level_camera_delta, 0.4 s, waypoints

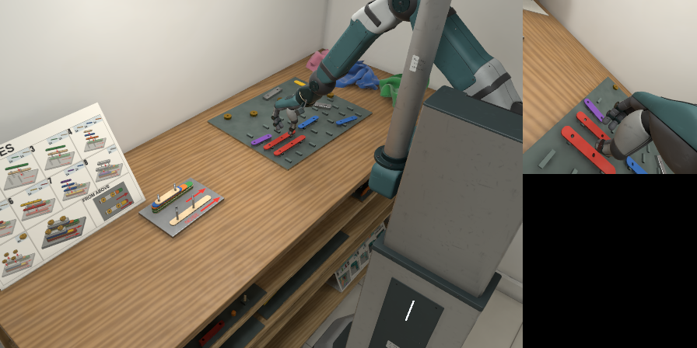R 101 838 1241, 2 100 2, -73 0 68, 28, tips 15 25 124, 24 68 126, 7 69 125. Base. Camera 924, 2 64 77, 100 -3 0

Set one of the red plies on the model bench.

R511561491499502501501t500500500i500500500m500500500 B500500500
